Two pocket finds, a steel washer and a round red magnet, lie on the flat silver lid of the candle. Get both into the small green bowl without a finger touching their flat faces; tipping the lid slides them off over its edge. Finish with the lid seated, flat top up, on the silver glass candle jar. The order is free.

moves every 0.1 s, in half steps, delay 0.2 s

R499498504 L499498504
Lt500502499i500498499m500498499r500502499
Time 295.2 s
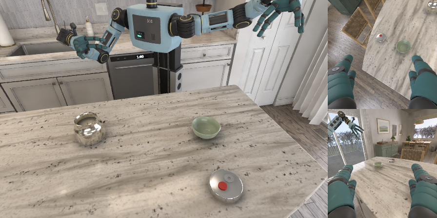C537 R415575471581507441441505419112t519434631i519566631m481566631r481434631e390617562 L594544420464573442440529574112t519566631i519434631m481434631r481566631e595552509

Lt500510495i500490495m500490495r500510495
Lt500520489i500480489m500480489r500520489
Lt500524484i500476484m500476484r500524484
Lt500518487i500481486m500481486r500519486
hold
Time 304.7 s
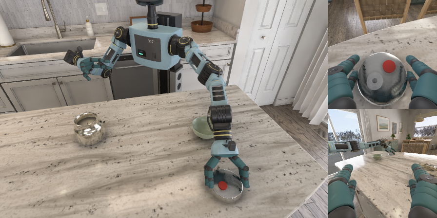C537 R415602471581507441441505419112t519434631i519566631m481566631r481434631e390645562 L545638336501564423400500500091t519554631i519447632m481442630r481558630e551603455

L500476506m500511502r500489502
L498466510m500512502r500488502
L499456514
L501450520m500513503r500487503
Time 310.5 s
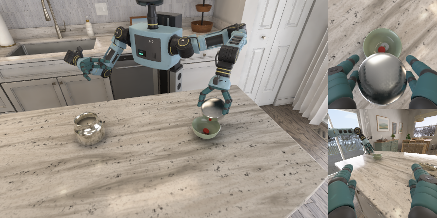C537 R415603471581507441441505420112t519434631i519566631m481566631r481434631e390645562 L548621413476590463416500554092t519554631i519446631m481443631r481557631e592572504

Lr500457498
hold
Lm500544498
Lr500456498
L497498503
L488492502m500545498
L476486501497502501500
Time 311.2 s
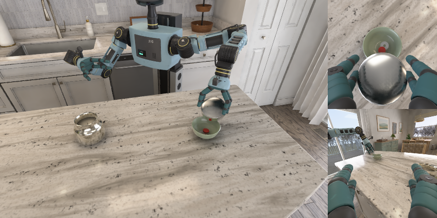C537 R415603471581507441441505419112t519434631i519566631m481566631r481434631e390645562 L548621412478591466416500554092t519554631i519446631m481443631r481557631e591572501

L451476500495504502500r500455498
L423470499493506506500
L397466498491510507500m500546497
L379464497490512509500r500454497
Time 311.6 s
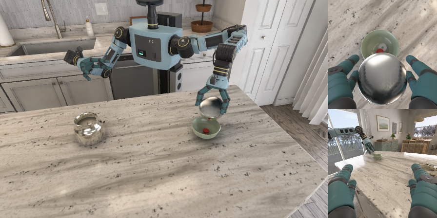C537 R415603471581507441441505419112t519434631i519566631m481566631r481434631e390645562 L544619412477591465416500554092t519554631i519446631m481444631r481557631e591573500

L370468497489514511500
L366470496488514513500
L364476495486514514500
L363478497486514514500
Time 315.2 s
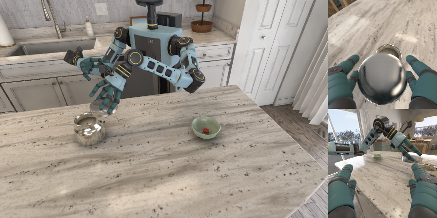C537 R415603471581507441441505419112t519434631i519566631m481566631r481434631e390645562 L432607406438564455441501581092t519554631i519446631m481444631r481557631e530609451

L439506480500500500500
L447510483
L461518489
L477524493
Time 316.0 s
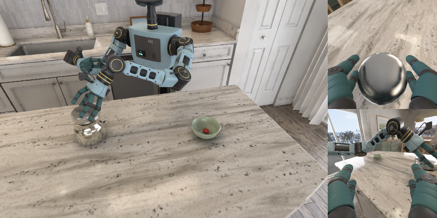C537 R414603471581507441441505419112t519434631i519566631m481566631r481434631e390645562 L416612400438565455441500581092t519554631i519446631m481444631r481557631e514607452

hold
hold
L502504501
hold
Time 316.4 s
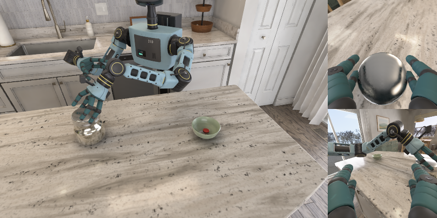C537 R415602471581507441441505419112t519434631i519566631m481566631r481434631e390645562 L416614400438564455442500581092t519554631i519446631m481444631r481557631e515608452

hold
Lt500511500i500487499m500534506r500466506
Lt500524492i500475492m500517505r500483505
Lt500527488i500472488m500505503r500494503
Lm500500501r500500501
Lm500495499r500505499
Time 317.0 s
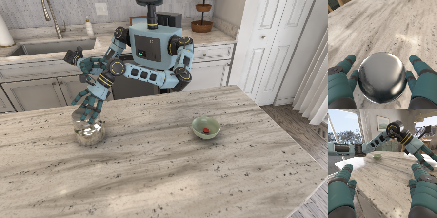C537 R415602472581507441441505419112t519434631i519566631m481566631r481434631e390645562 L416613400438564455442500581112t519566630i519435630m481443633r481558633e515608452

Lm500490496r500509496
Lm500487494r500513494
Lm500481490r500518491
Lm500483491r500517491
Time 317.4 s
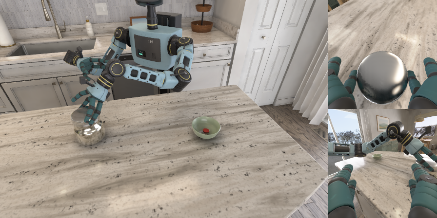C537 R414603471581507441441505419112t519434631i519566631m481566631r481434631e390645562 L416615400438565455442500581112t519583620i519416620m481437632r481563632e515608453

Lm500488493r500512493
hold
hold
L501496503
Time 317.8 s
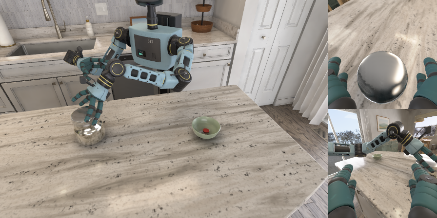C537 R415603471581507441441505419112t519434631i519566631m481566631r481434631e390645562 L416615400438564455442500581112t519583620i519416620m481418622r481581622e515608452

L503490503m500499499r500501499
L505482504
L508472507
L511460511
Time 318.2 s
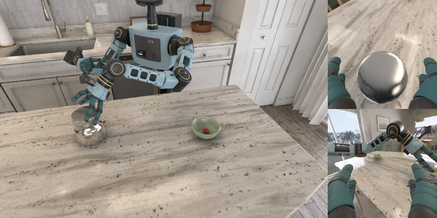C537 R415603471581507441441505419112t519434631i519566631m481566631r481434631e390645562 L416614400438564455442500581112t519583620i519416620m481416620r481584620e515608452

L516448515
L523436518e503482497
L533426524
L540422529
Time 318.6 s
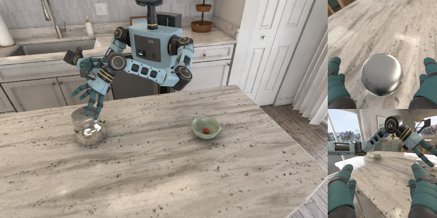C537 R415603471581507441441505419112t519434631i519566631m481566631r481434631e390645562 L418607402438564455441500581112t519583620i519416620m481416620r481584620e516606452

L547422534
L543434532
L536450528
L523470518
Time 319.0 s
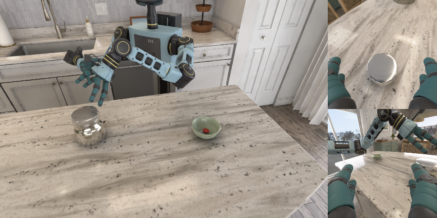C537 R415603471581507441441505419112t519434631i519566631m481566631r481434631e390644562 L424595406438564455442500581112t519583620i519416620m481416620r481584620e518602451

L513484512
hold
hold
hold
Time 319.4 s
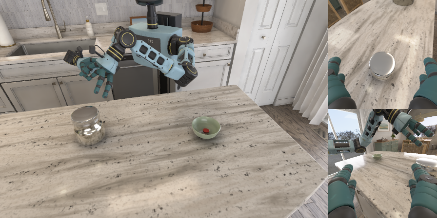C537 R415603471581507441441505419112t519434631i519566631m481566631r481434631e390644562 L428590409438564455442500581112t519583620i519416620m481416620r481584620e521600450

hold
hold
hold
hold
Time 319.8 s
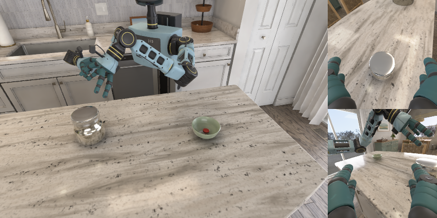C537 R415603471581507441441505419112t519434631i519566631m481566631r481434631e390644562 L428590409438564455442500581112t519583620i519416620m481416620r481584620e521600450

hold
hold
hold
hold
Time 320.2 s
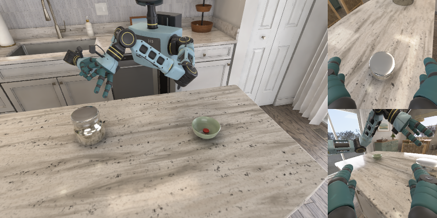C537 R415603471581507441441505419112t519434631i519566631m481566631r481434631e390644562 L428590409438564455442500581112t519583620i519416620m481416620r481584620e521600450

done
